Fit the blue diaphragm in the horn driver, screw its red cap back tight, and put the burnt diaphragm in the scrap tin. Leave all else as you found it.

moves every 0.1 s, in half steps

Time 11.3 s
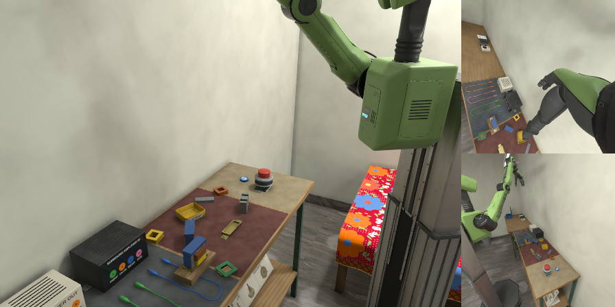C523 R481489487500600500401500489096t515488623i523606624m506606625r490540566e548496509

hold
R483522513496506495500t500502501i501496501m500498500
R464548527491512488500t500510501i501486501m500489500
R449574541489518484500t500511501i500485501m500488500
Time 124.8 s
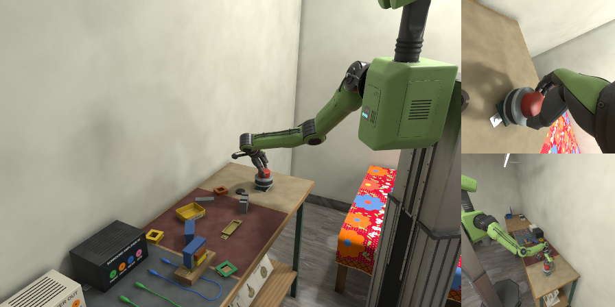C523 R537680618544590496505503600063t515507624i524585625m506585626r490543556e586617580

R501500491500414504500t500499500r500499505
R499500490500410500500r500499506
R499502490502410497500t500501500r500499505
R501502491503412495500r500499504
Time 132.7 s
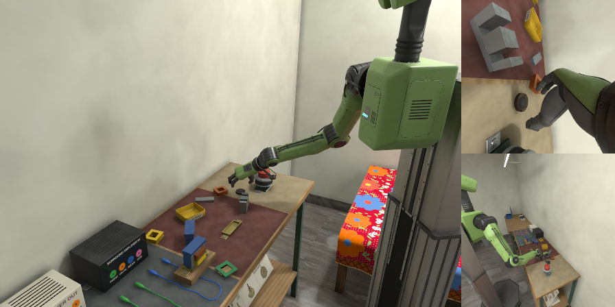C523 R510689604486581557403500477070t515504624i524589626m506590626r490540566e607621581

hold
R499500497
R501498498500500500500
hold
R500500500t500498500i499503500m500494499
Rt500493500i497508500m499477490
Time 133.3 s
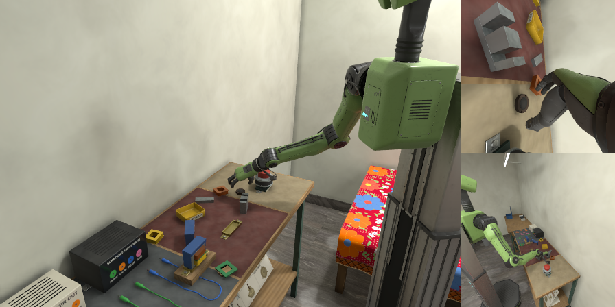C523 R509689604486581557403499476070t515504624i523590626m506589625r490540566e607621580

Rt500488500i494511500m499462473
Rt500486498i494512498m500462459
Ri494508498m500477460
Ri498505498m500491479
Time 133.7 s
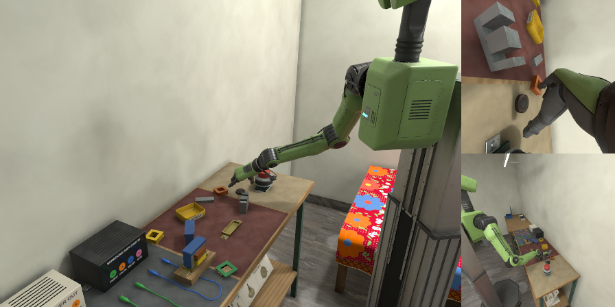C523 R509689604486581557403499476069t515490623i517602625m505545586r490540566e607621580

Ri498504499m501498490
Rt500499500m501500496
hold
R500504500t500510502i499492502m500500498
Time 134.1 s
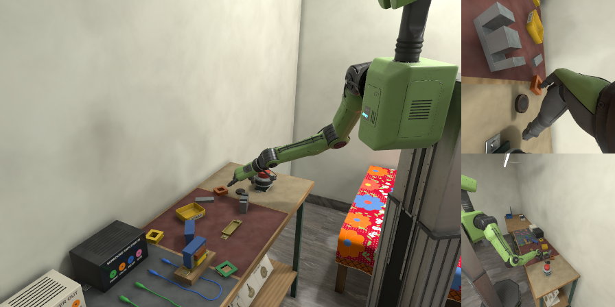C523 R509689604486581557403499476072t515488623i515605624m506544575r490540566e607621580

R501522498500498500500t500518502i500483502
R501540498498498499500i500484501
R500544500t500512500i500489500
R500534500498500499500t500510500i500491500
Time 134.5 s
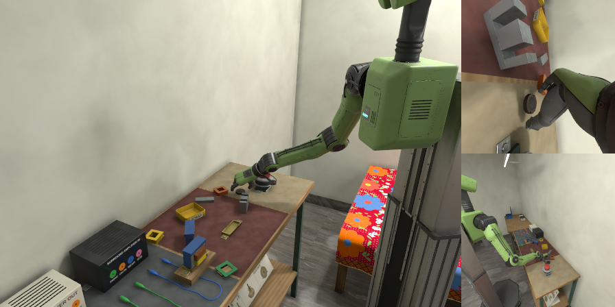C523 R509696604486581557403500476045t515505625i515588625m506544574r490540566e605623577

R500520500t500513500i500488500
R500504500t500512500i500489500
Rt501510500i500490500
Rt502502499i501496499
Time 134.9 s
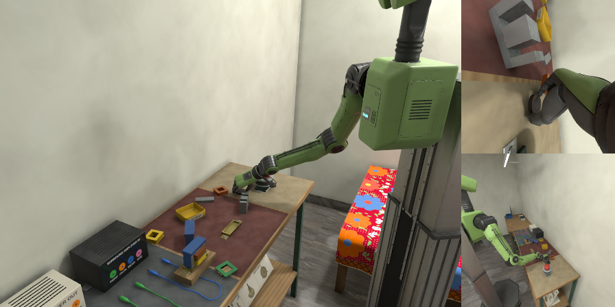C523 R509698604486581556403500476027t514518625i515577626m506544574r490540566e604624576

Rt502509498i502489498m500500497r500500498
Rt502515497i502483497r500500497
Rt502516497m500500497
Rt501517497i501483497m500500497r500500497
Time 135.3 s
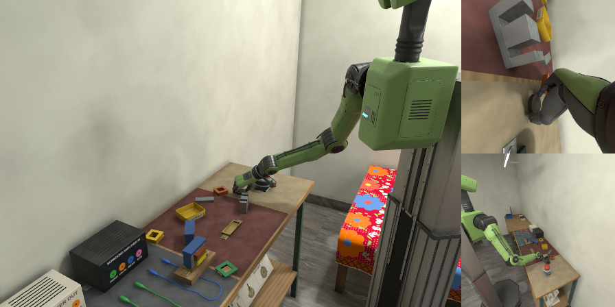C523 R509698604486581556403500476025t515519624i515574625m506544571r490540563e604624576

R500500500i502483496m500500497r500500497
R500490500t501517497m500500497
R500474500502500501500t501516497m500500497r500500497
R479464496t501516497i502485497m500500497
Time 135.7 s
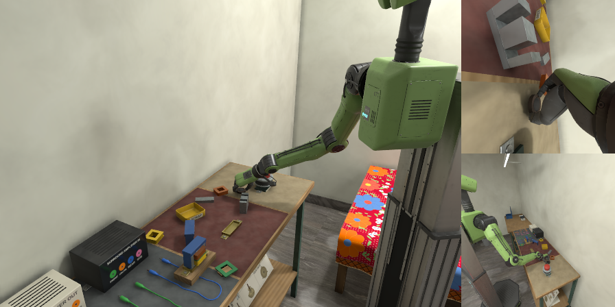C523 R509696604486581556403500476025t514519624i515573625m506544568r490540560e605623577

R450462490502504504500t501515497m500500497r500501497
R419468478501506503500m500500497
R401476469498506499500r500501498
R393480460497504498500i501486497m500501498r500501499
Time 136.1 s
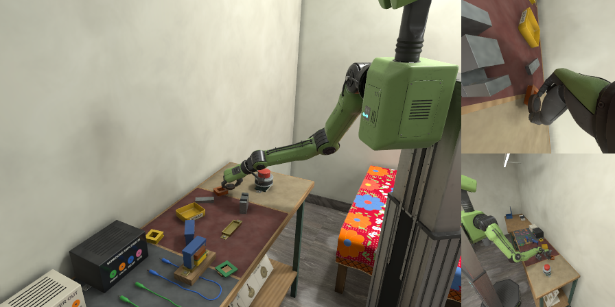C523 R494689600487581557402499479025t514519624i516573625m506544564r490541557e592625571

R397480453495502497500
R408480450495500497500
R422484452494496499500r500501499
R437494457496496500500
